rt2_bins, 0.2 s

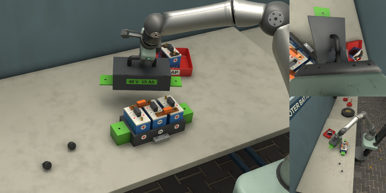R 629 287 1039, 47 -7 -88, 81 -37 47, 15. Camera -519 916 1918, 68 -39 -63, -45 -89 6

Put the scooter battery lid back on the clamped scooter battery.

0 98 133 143 128 128 151 255
